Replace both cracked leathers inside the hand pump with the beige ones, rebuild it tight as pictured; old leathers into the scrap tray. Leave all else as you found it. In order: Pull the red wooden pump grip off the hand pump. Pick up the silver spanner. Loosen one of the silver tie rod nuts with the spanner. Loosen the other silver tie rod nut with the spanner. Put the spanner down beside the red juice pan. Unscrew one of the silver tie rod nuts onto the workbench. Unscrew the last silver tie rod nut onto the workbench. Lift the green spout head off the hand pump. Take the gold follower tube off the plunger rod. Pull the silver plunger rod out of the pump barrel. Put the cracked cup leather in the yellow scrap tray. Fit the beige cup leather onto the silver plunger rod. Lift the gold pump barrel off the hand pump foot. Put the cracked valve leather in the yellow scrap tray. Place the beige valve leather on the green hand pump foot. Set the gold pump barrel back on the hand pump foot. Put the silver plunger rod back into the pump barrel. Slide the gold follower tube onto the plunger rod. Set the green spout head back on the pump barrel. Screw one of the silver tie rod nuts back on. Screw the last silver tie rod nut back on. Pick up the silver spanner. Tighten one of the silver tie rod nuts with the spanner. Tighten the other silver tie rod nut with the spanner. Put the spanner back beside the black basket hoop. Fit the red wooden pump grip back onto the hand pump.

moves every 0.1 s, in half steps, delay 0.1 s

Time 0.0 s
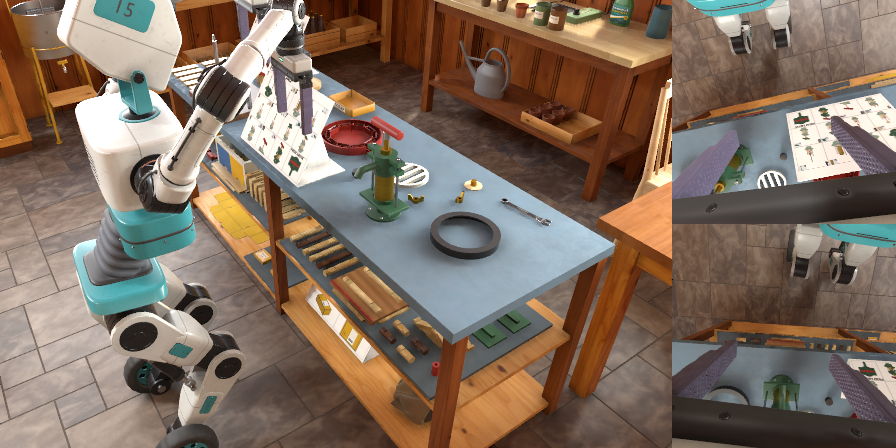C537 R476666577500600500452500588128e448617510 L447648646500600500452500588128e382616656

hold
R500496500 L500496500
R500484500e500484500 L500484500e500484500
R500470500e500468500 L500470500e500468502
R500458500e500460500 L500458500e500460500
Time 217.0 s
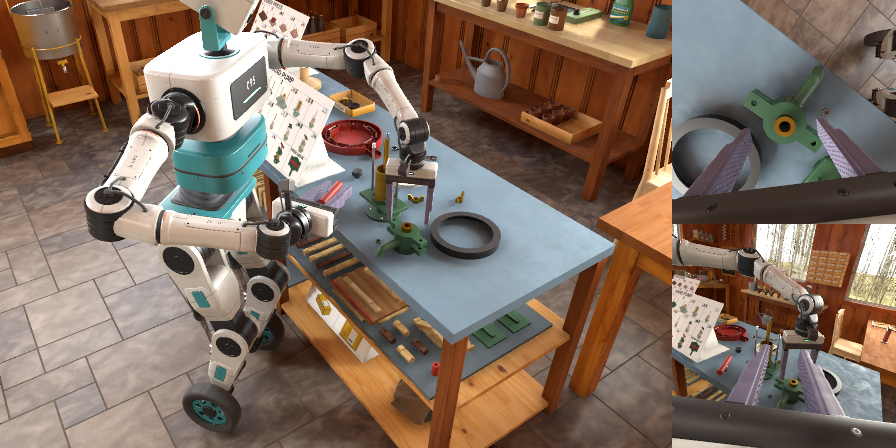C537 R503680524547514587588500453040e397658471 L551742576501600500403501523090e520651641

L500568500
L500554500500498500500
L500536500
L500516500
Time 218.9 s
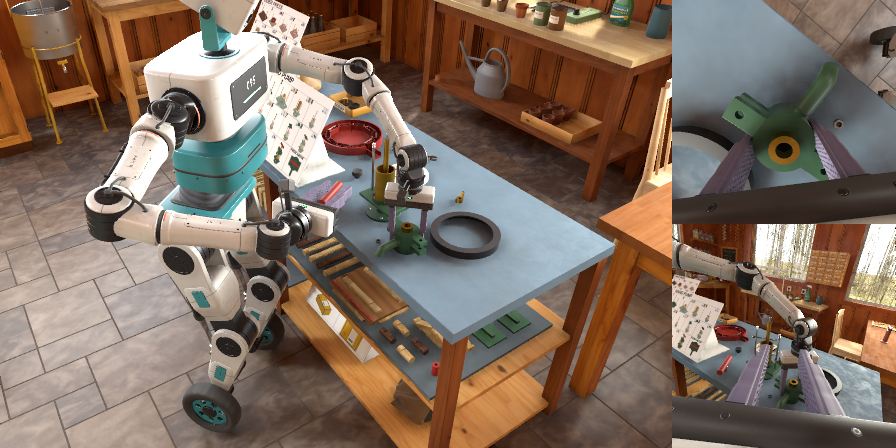C537 R503680524547514587588500453040e397658471 L550759577500600500402500522070e518661638

L500402500e512434517
L505366494e510418523
L500358498e504418524
L500366502
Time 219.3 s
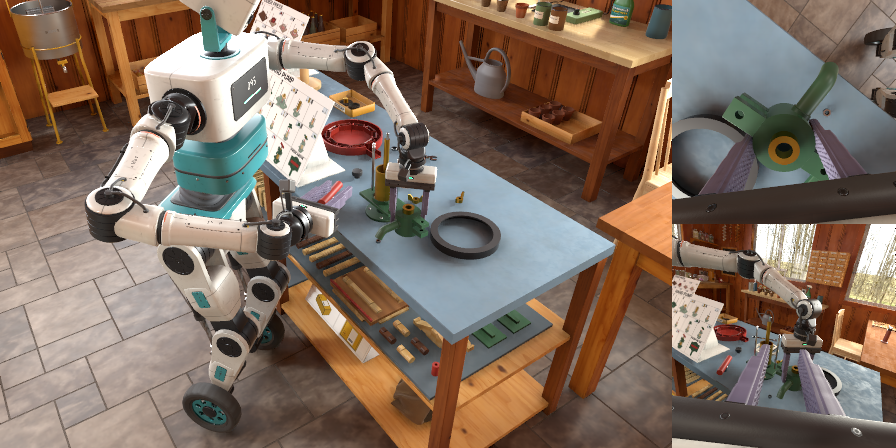C537 R503680524547514587588500453040e397658471 L550736577500600501402500522070e520647642

L499376510
L496384518
L496392524
L495402532
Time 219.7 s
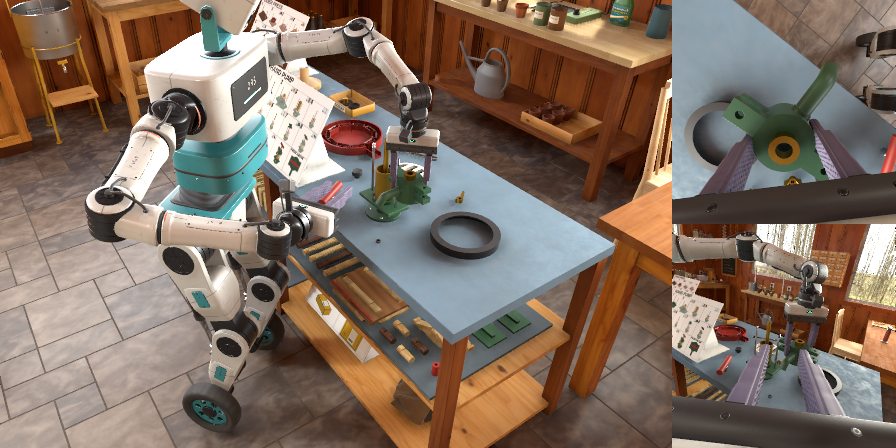C537 R503680524547514587588500453040e397658471 L550713581500600501402500522070e519634648

L494410540
L493420550
L491428555
L488436561e490464563
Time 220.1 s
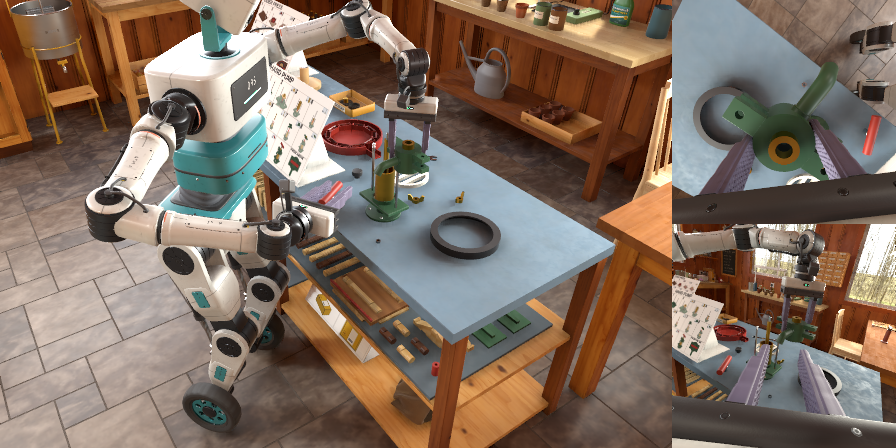C537 R503680524547514587588500453040e397658471 L548697591500600500402500522070e518626660

L487444567e487468567
L486452577e485478575
L486462585e482486581
L483470591e480494586
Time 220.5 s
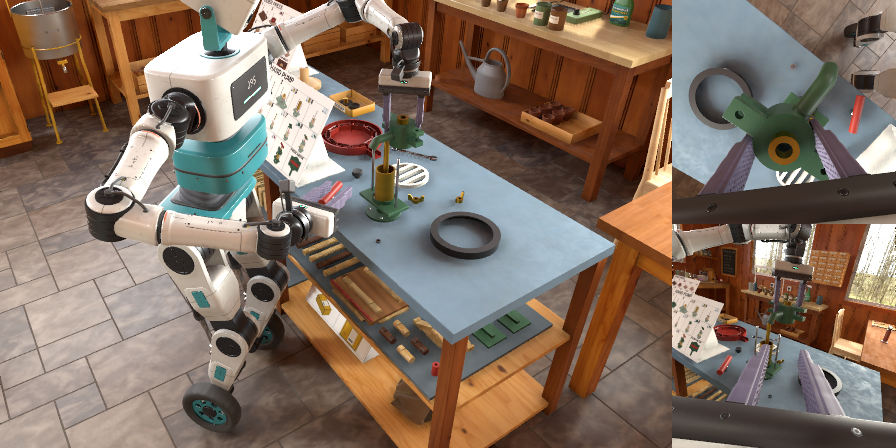C537 R503680524547514587588500453040e397658471 L545688608501600500402501522070e515621677

L483476595e475500588
L484484587e474506580
L487490575e476508566
L491492555e479506546
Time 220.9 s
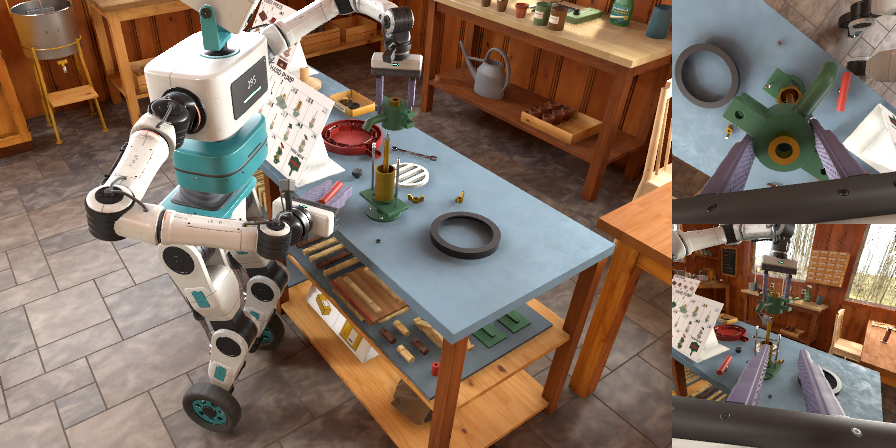C537 R503680525547514587588500453040e397658471 L542686627500600500402500522070e509622695

L492490537e485504533
L494492524e490502519
L497492514500502500500e495502512
Le498500504
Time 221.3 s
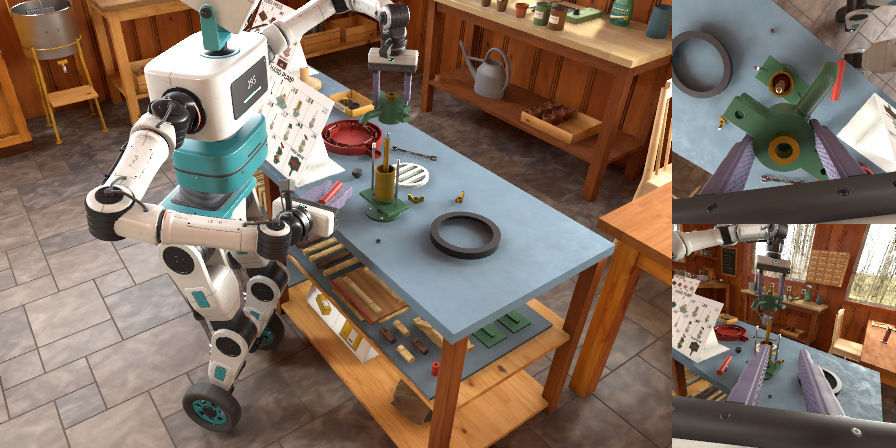C537 R503680525547514587588500453040e397658471 L541686634500600500403500523070e507623700

L498490500
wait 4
L496490498
hold
hold
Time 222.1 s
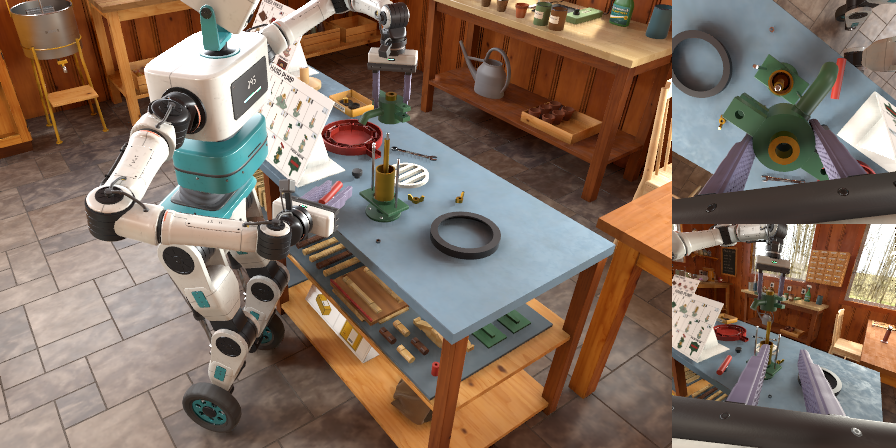C537 R503680525547514587588500453040e397658471 L541686634501600500403500523070e507623700

hold
L492490475
L487490448498498502500
L484490438
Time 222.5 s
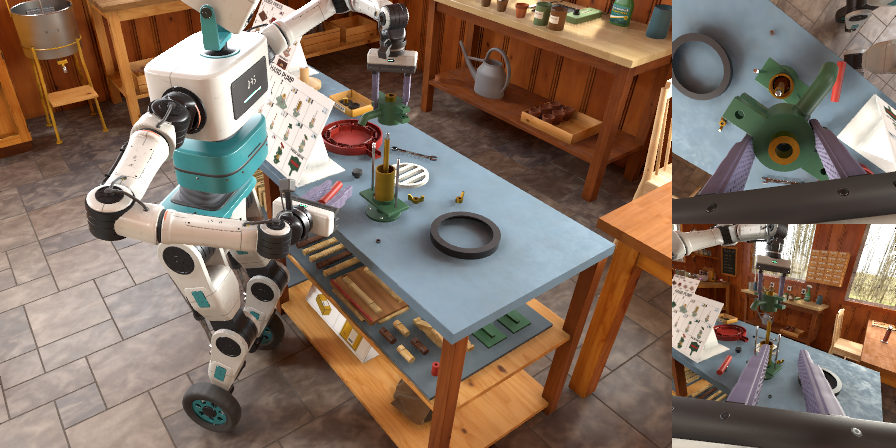C537 R503680525547514587588500453040e397658471 L540686628500600500402500522070e508622697

L487496445
L491512465e511496473
L495530487e507506491
L498538500e506514501
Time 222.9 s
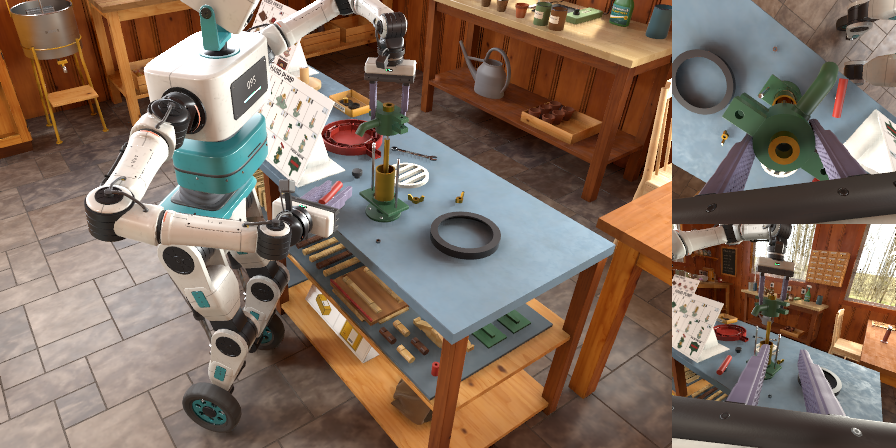C537 R503680524547514587588500453040e397658471 L538691620500600500402500522070e511622690

L498538502e506516501
L498532500e506516501
L498524498e504510498
L498514500e502506498
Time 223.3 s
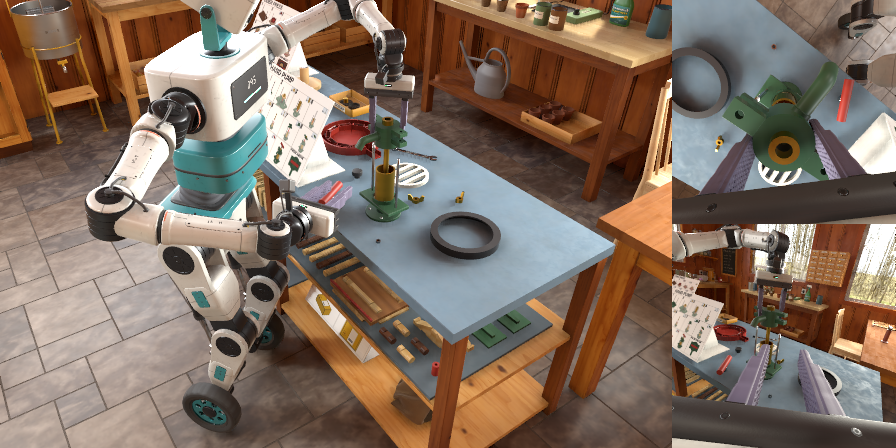C537 R503680524547514587588500453040e397658471 L538701620500600500402500522070e513626691

L498508500e502504500
L498506500e502504500
L498506500e502506500
Le500502500
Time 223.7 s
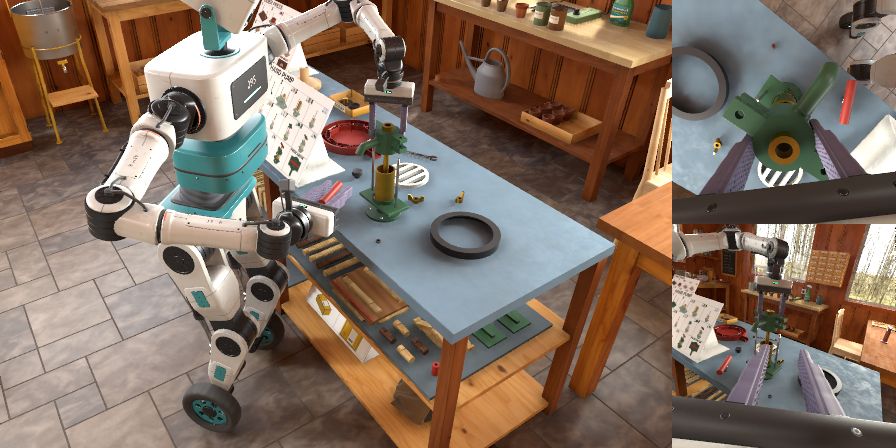C537 R503680524547514587588500453040e397658471 L538705620500600500402500522070e513628691

L498492500
hold
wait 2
L498494500
L498500500
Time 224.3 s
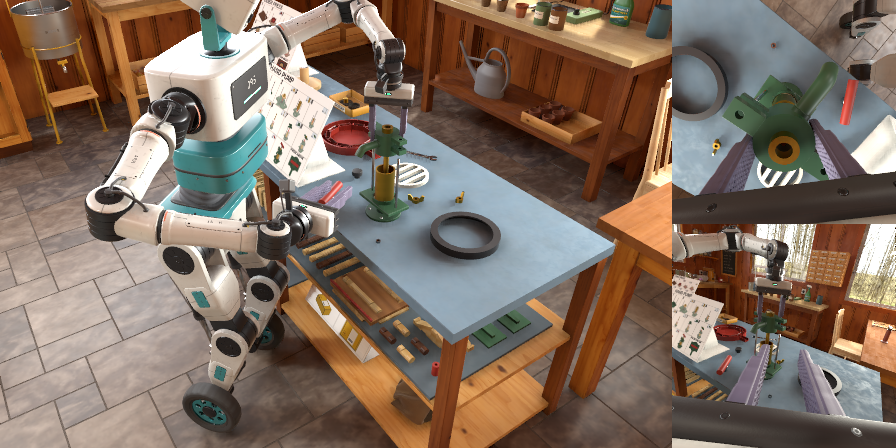C537 R503680525547514587588500453040e397658471 L538705620500600500402500522070e513628691

L498502500500502502500
L498502500
L498500500
L496500500
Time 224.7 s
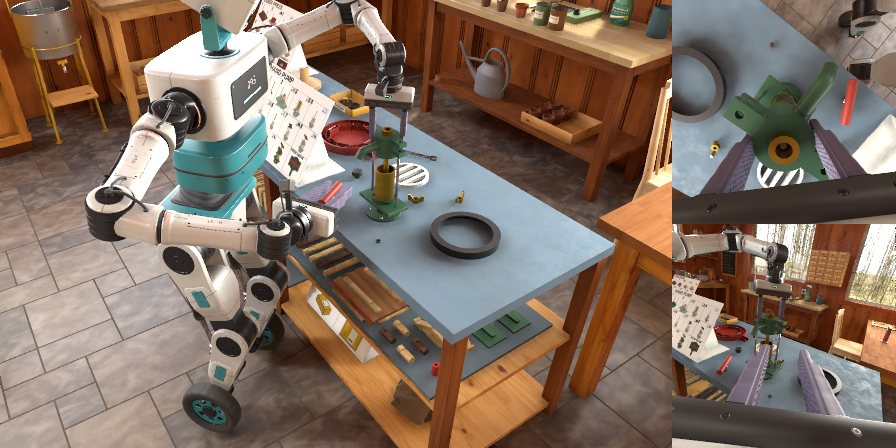C537 R503680525547514587588500453040e397658471 L538708620500600500403500523070e514629690

L496500500
L496502502
L498502502
L498502500
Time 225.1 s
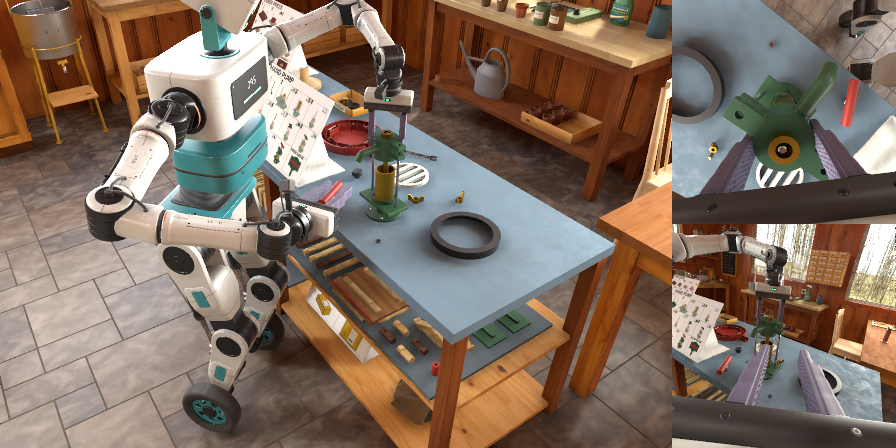C537 R503680524547514587588500453040e397658471 L538710620500600500403500523070e514630691

L498500500
L498500500
L498502500
L498502500
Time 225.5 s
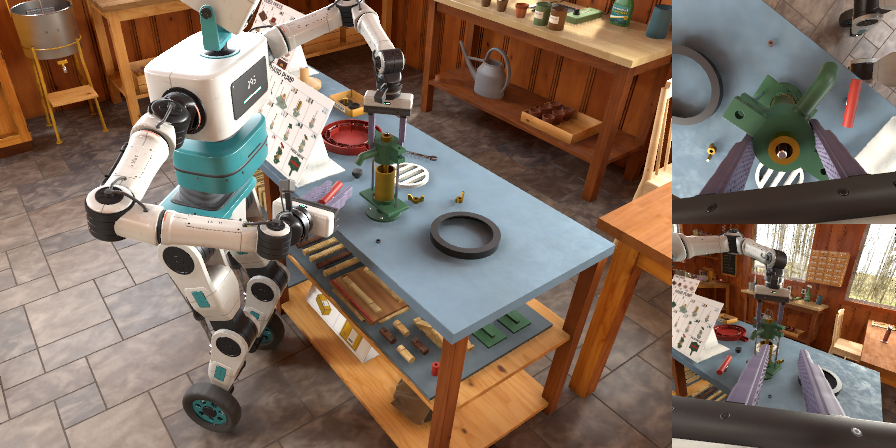C537 R503680524547514587588500453040e397658471 L538712620500600500403500523070e514631691

L498502498
L498500498
L498500500
L498490502
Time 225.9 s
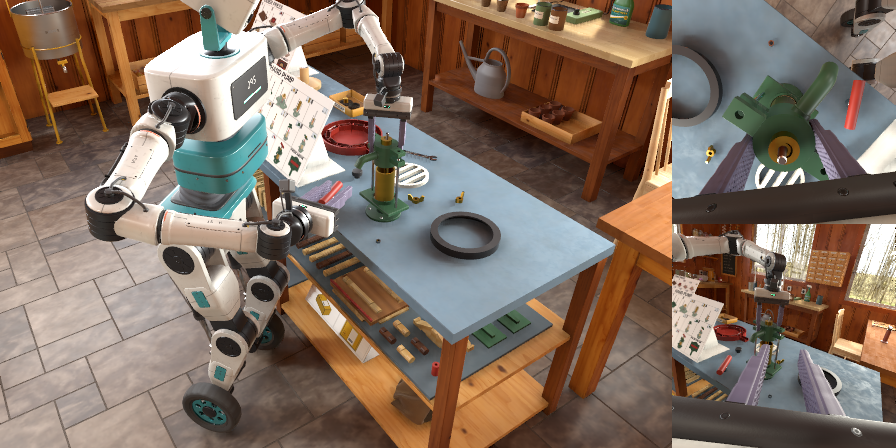C537 R503680525547514587588500453040e397658471 L538714620500600499403500523070e515632691

hold
hold
hold
hold
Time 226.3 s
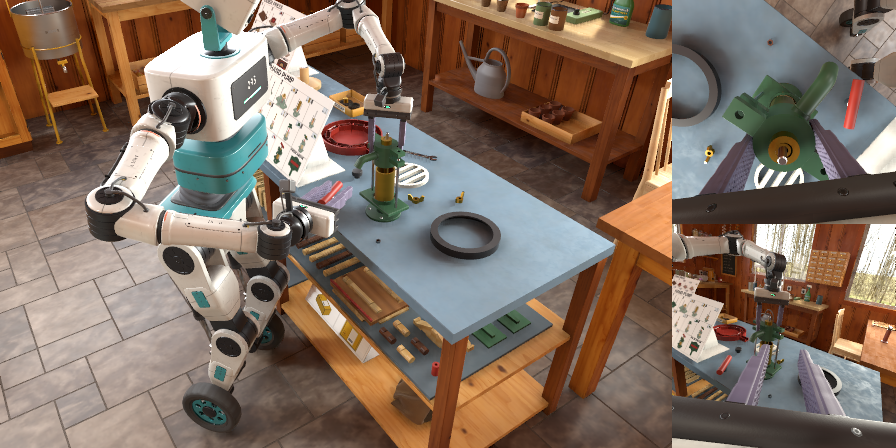C537 R503680524547514587588500453040e397658471 L538714620499600500403499523070e515632690

hold
L498490498
L498494498
L498498498
L498498500
L498498500
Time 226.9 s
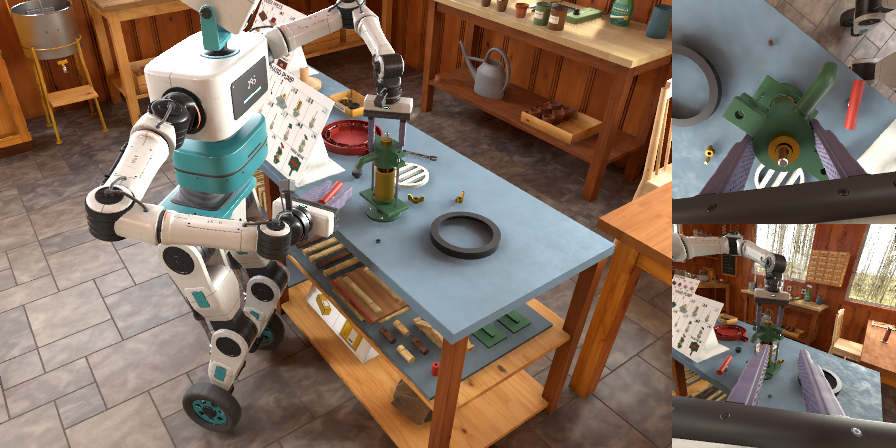C537 R503680525547514587588500453040e397658471 L538715620500600500403500523070e515632690

L498498500
L498498500
L498498500
L498498500
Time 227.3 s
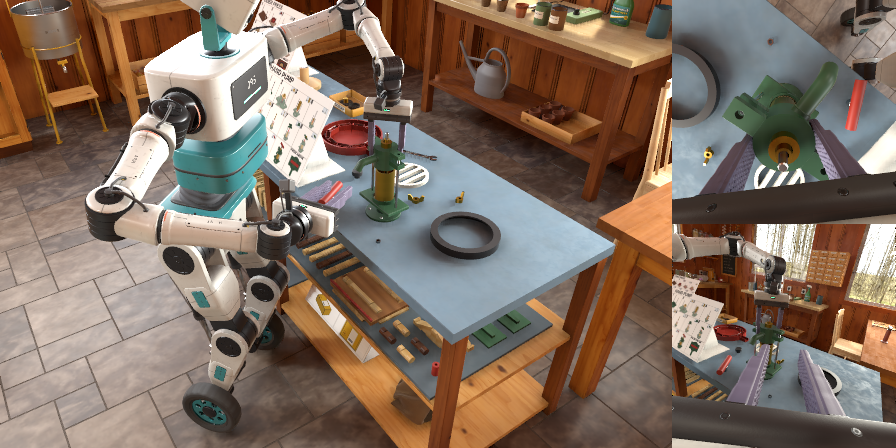C537 R503680525547514587588500453040e397658471 L538717620500600500403500523070e515633690

L498498500
L498496498
L498496500
L498498500
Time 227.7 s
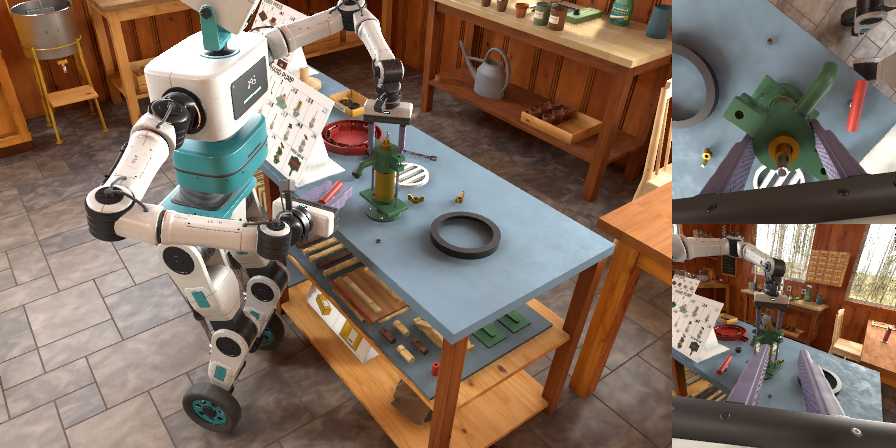C537 R503680525547514587588500453040e397658471 L538719620500600500403500523070e515634690

L498498500
L498498500
L498498500
L498498500
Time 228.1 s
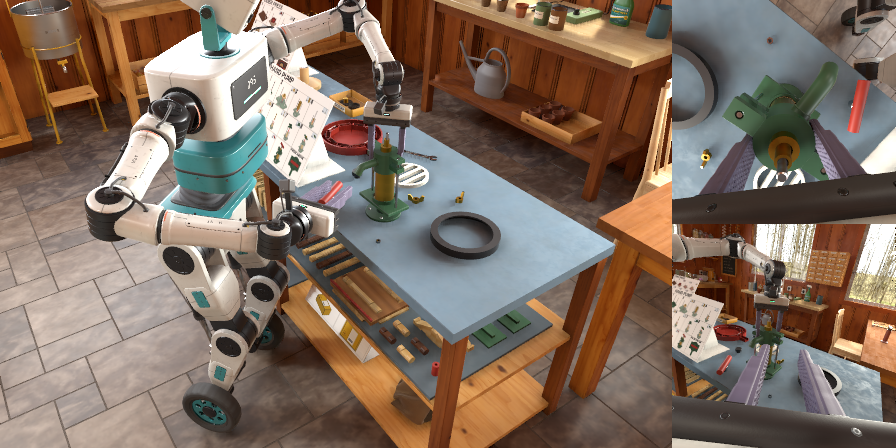C537 R503680524547514587588500453040e397658471 L538720620500600500403500523070e516634690

L498498498
L498498498
L498498500
L498498500
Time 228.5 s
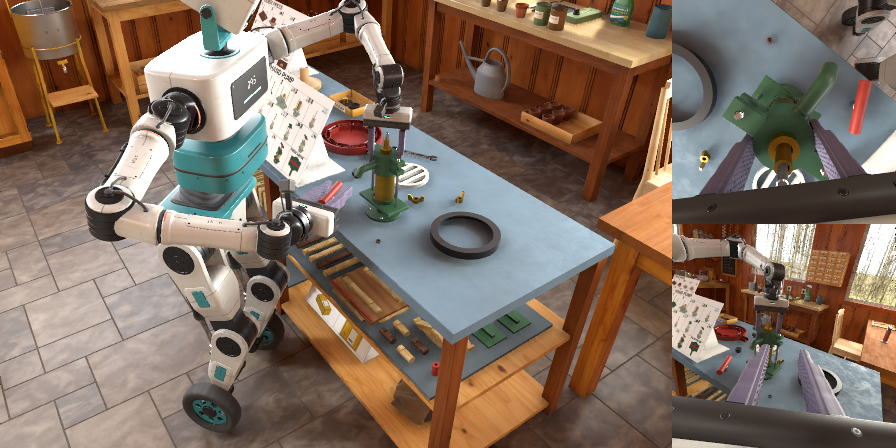C537 R503680525547514587588500453040e397658471 L538722620500600500403500523070e516635690

L498498500
hold
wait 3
L498496502
L500496500
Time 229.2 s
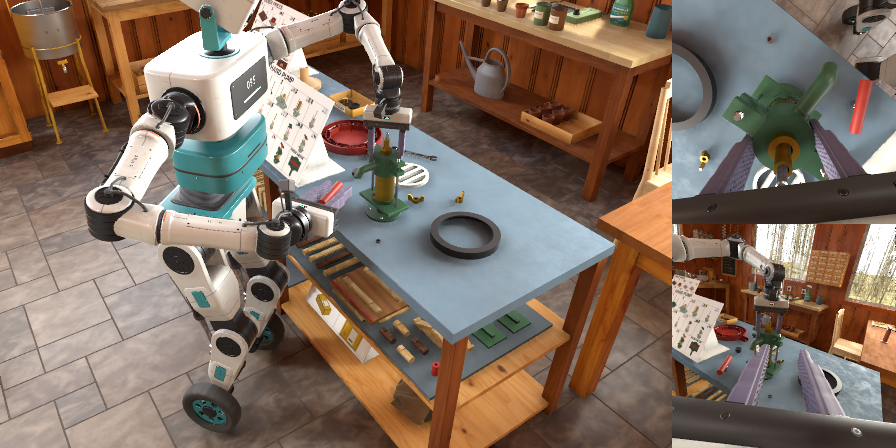C537 R503680524547514587588500453040e397658471 L538722620500600500403500523070e516635690

hold
L498496498
hold
L498496498
L496494498
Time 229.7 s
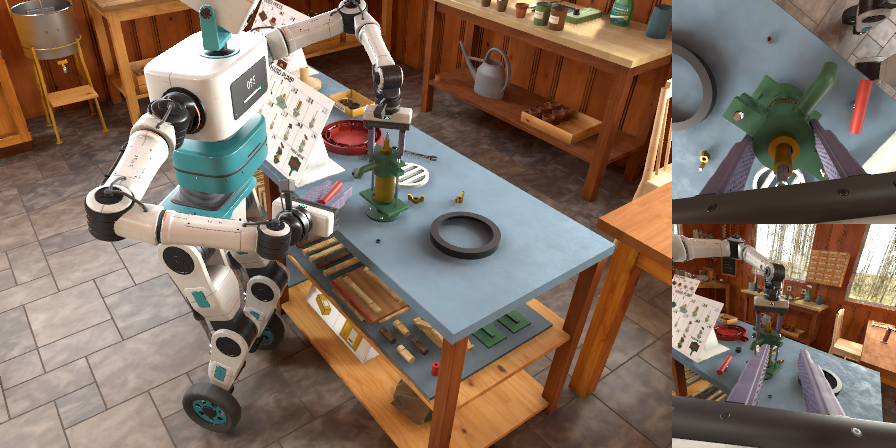C537 R503680525547514587588500453040e397658471 L538722620500600500403500522070e516635689

hold
L494496499
L496496502
L496494502
hold
L498496502
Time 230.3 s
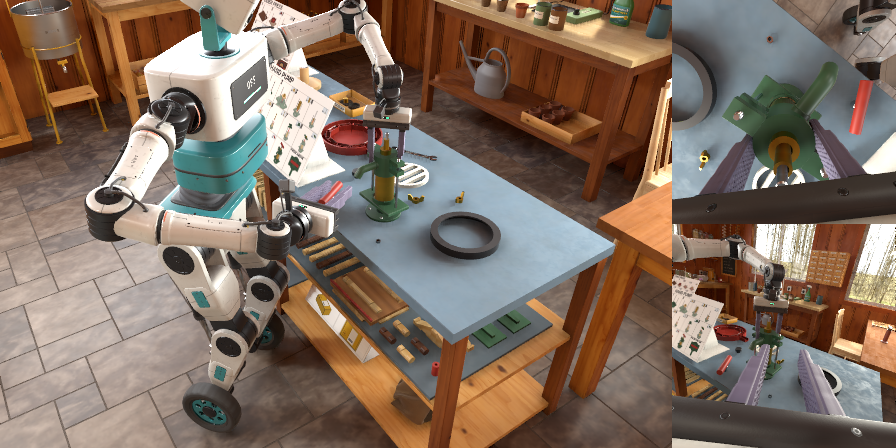C537 R503680524547514587588500453040e397658471 L538722620500600500403500523070e516635690

L500496504
L500496502
L502496500
L504496498
hold
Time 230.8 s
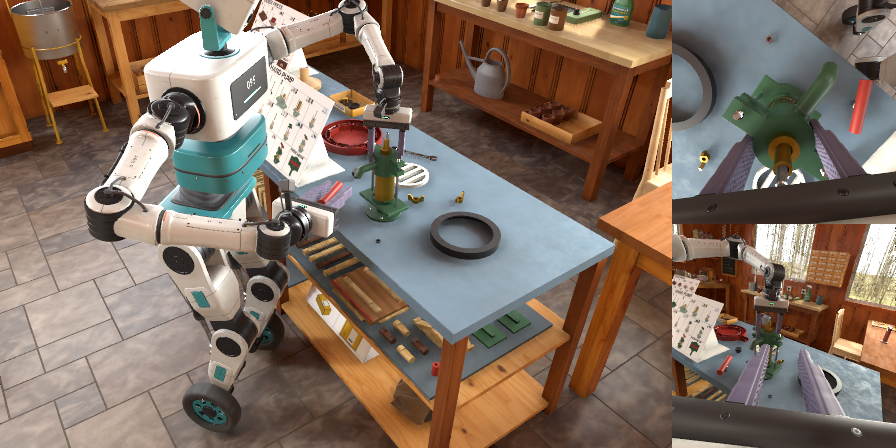C537 R503680524547514587588500453040e397658471 L538722620499600500403499523070e516635690

L502496496
L504496496
L503496494
L501494492
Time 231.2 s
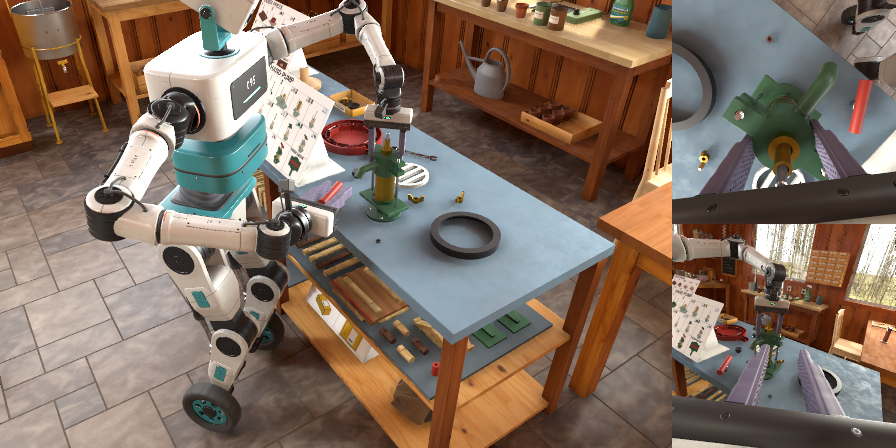C537 R503680525547514587588500453040e397658471 L538722620499600500403499523070e516635689

hold
L501494490
L497494490
L497494488
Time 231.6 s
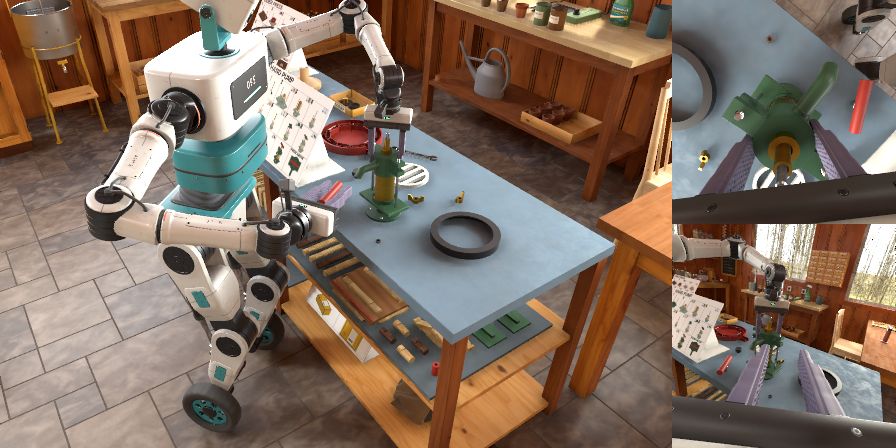C537 R503680525547514587588500453040e397658471 L538722620500600501403500523070e516635689

L495494487
L495494489
L493494489498500502500
L493494491
L495492493
L494492497498500502500
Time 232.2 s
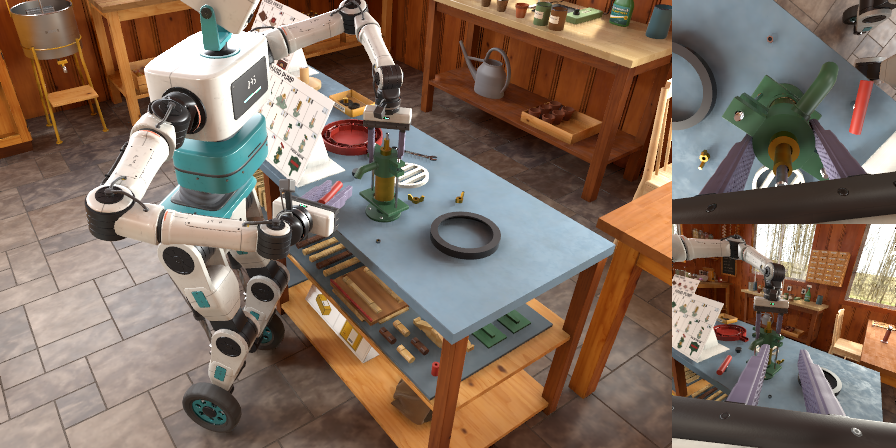C537 R503680525547514587588500453040e397658471 L538722620500600501402500522070e516635689

L496494500
L498494500
L500494500
hold
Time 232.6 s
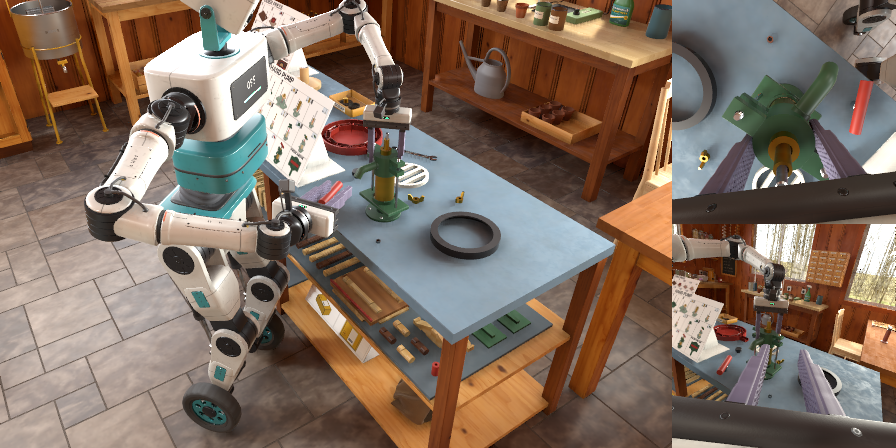C537 R503680524547514587588500453040e397658471 L538722620500600500403500522070e516636690

L500496502
L498496502
hold
L500496504
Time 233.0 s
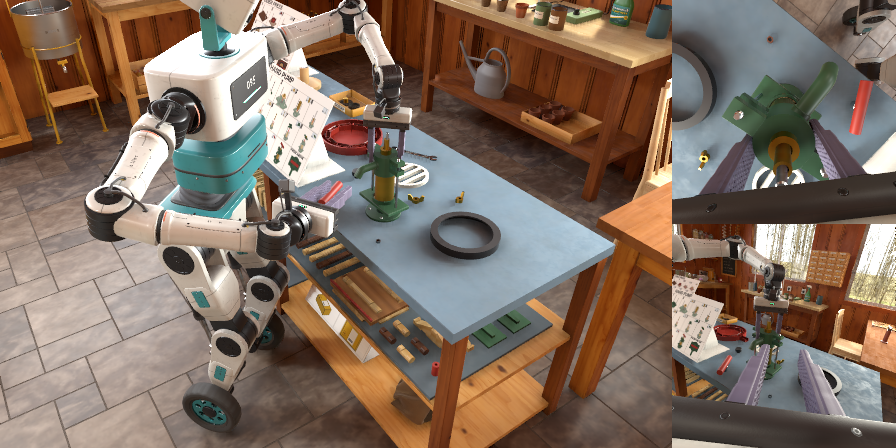C537 R503680524547514587588500453040e397658471 L538722620500600500403500522070e516636690

L499496506
hold
L501496506
hold
L503496506
L505498509
L507498509
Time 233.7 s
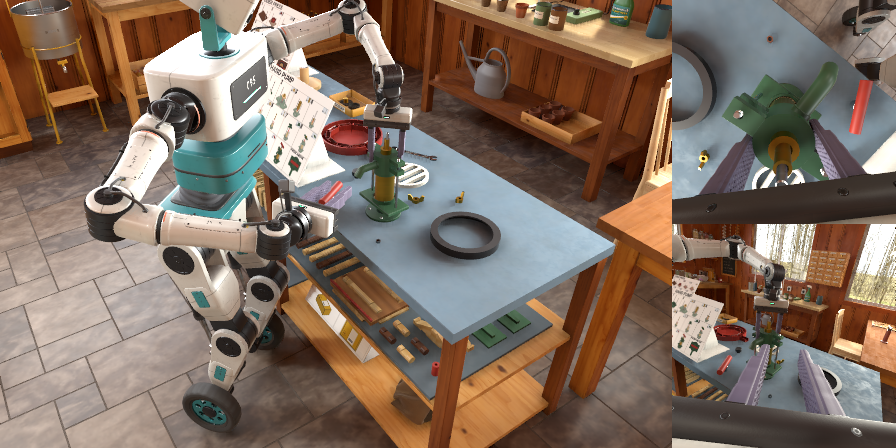C537 R503680524547514587588500453040e397658471 L538722621500600500402500522070e516636690

L509496509
L509498507
L508498503
L506498501500498498500
L504500500
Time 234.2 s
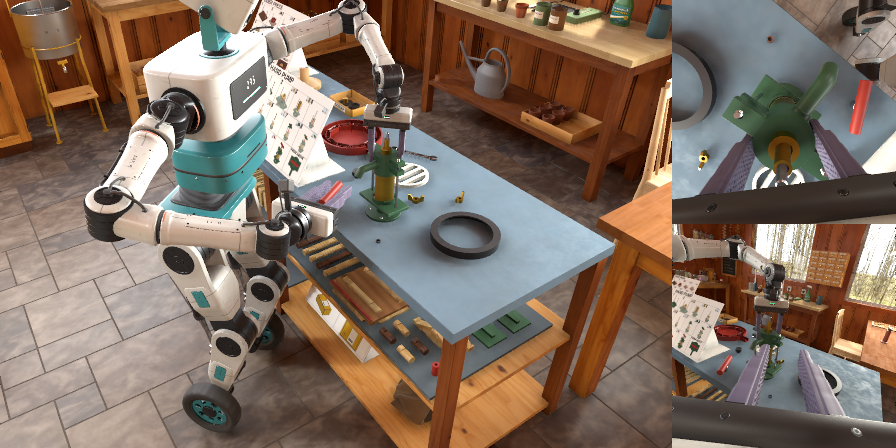C537 R503680525547514587588500453040e397658471 L538722621500600500402500522070e516636690

L504498500
hold
L504496500
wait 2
L504494500
hold
L505494492
L507490493
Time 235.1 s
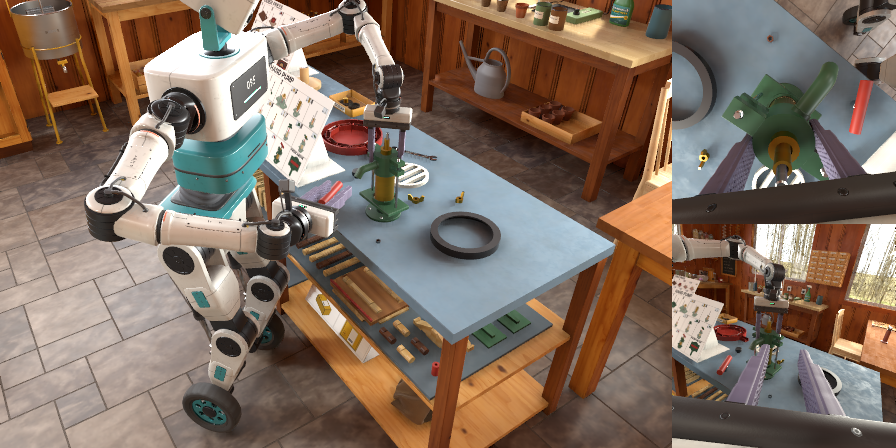C537 R503680525547514587588500453040e397658471 L538722620500600500402500522070e516636689

L507488493
hold
L507490493
L507492491
L505492488
L505494490
hold
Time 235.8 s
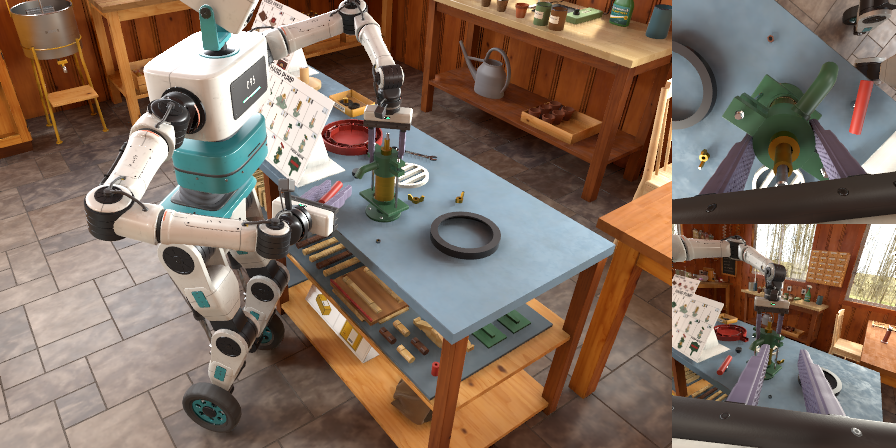C537 R503680525547514587588500453040e397658471 L538722620500600500402500522070e516636689

L503494492
L503494494498502500500
L500494498498504500500
L498494500
hold
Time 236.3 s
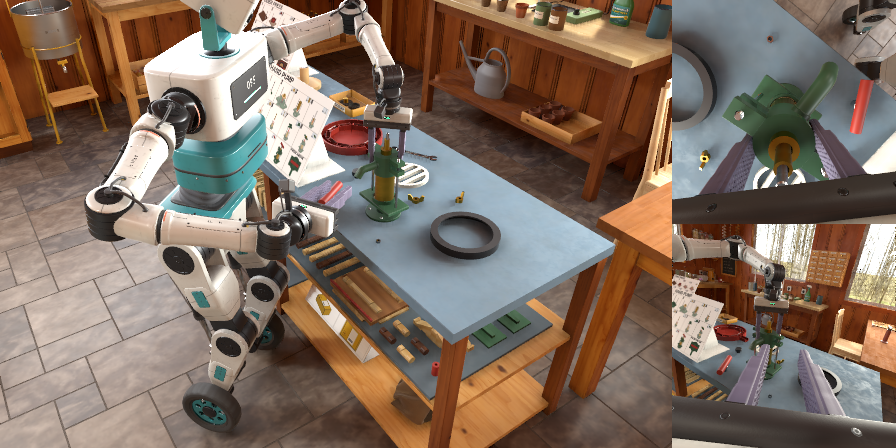C537 R503680524547514587588500453040e397658471 L538722620500600500403500523070e516636690

L498494502498500500500
hold
L498496500498498500500
L498496500
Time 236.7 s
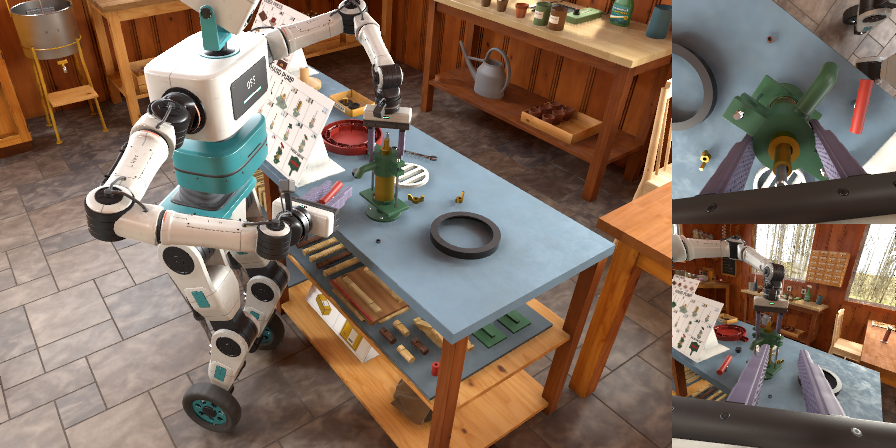C537 R503680524547514587588500453040e397658471 L538722620500600500403501523070e516636690

L498496502
L498496504
hold
L500496504
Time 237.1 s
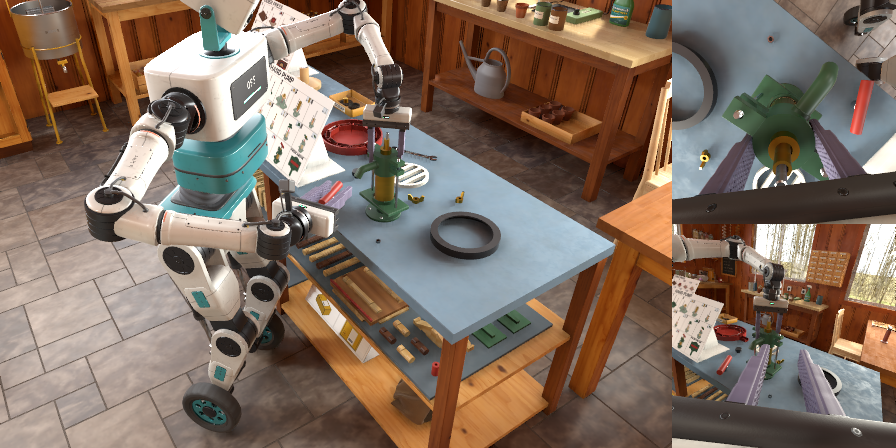C537 R503680524547514587588500453040e397658471 L538722621500600499403501522070e516636691

L499496506
L501496508
hold
L503498510
L505498513
L507498513
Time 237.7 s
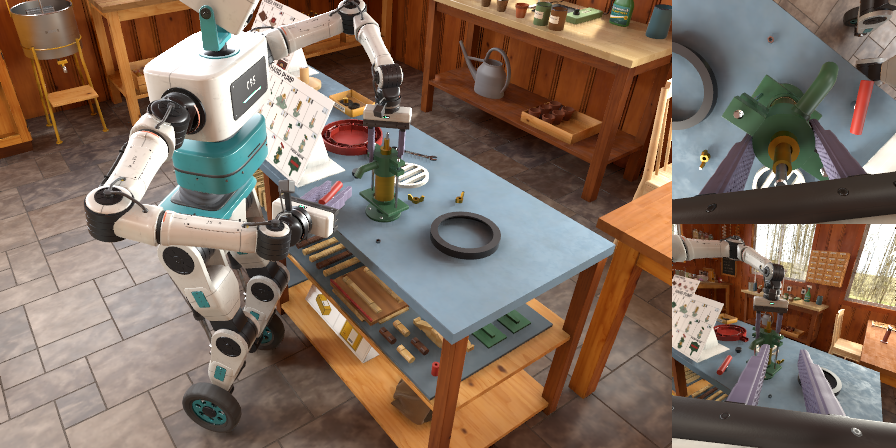C537 R503680524547514587588500453040e397658471 L538722621500600499402501522070e515636691

L507498511
L507498507502498500500
L506498503502496500500
L502498500502494500500
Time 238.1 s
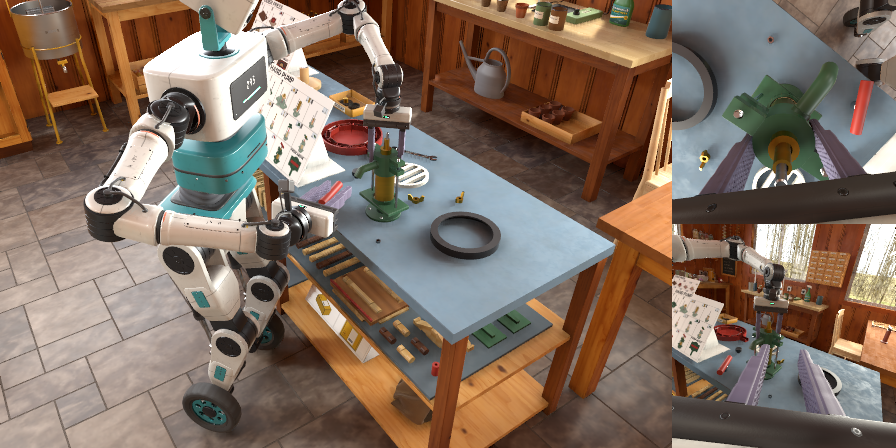C537 R503680524547514587588500453040e397658471 L538722621500600499402500522070e516636691

L500498498500496500500
L500496498500502500500
L498496498498506500500
L498496498498506500500
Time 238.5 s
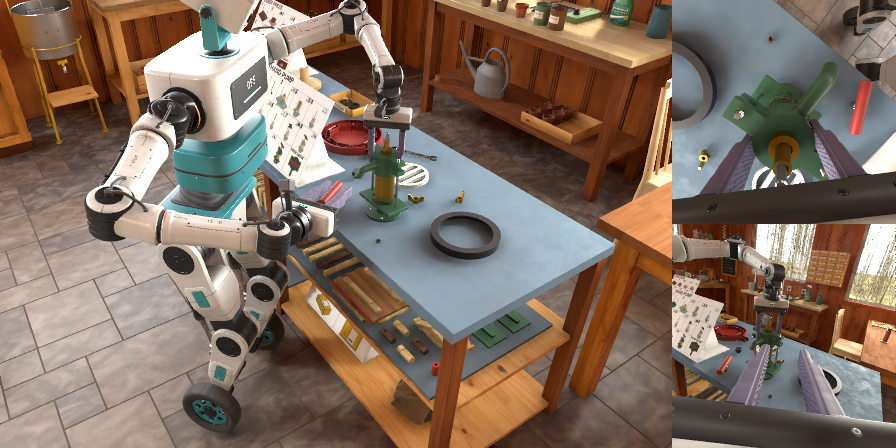C537 R503680525547514587588500453040e397658471 L538722620500600500403500523070e516636690

L498496498500504500500
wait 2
L500496496
L501494494
L499494494
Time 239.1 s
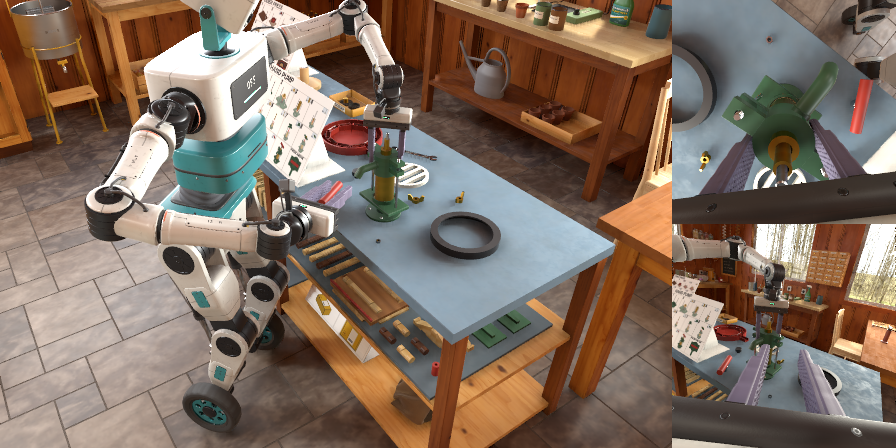C537 R503680525547514587588500453040e397658471 L538722620500600500403500524070e516636690

L499496492
L497494490
hold
hold
L495494489
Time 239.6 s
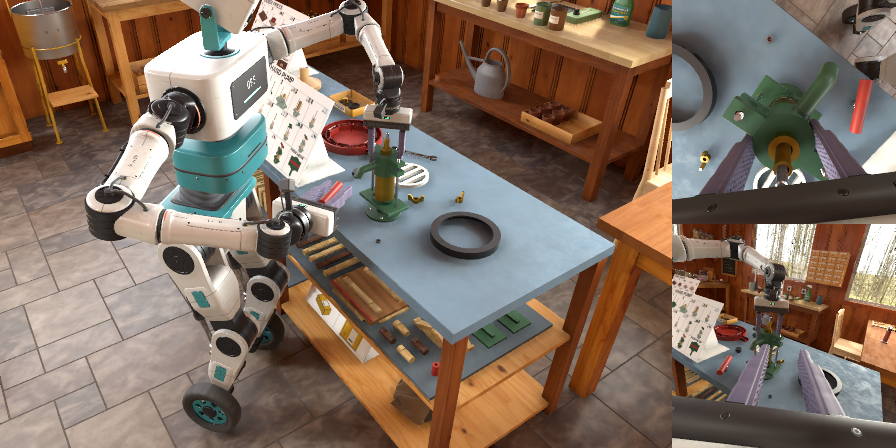C537 R503680525547514587588500453040e397658471 L538722620500600500403500523070e516636689

L495494491498502500500
L497494494
L496496498498500502500
L496496498498498502500
hold
L497492494498502502500
L497490494
